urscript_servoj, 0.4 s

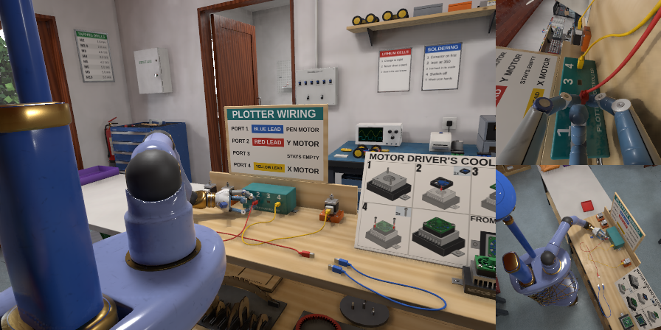R joints -46 83 -17 68 -70 77 -11, 630 107 52, 55 -83 -9, 26 28 -92, 13, tips 0 -4 141, 9 16 144, 18 -10 95. Torso joints 579. Base. Camera -372 -489 485, 83 51 -24, 51 -86 -6
servoj([-0.8047, 1.4413, -0.2922, 1.1875, -1.2142, 1.3391, -0.1964])
rq_move(232)
set_thumb([0.000, -0.004, 0.141])
set_index([0.009, 0.016, 0.144])
set_middle([0.018, -0.010, 0.095])
set_torso([0.579])
set_base([0.000, 0.000, 0.0000])

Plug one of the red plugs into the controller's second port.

servoj([-0.8001, 1.4464, -0.2934, 1.1733, -1.2149, 1.3392, -0.2040])
rq_move(255)
set_thumb([0.000, 0.010, 0.131])
set_index([-0.002, -0.004, 0.134])
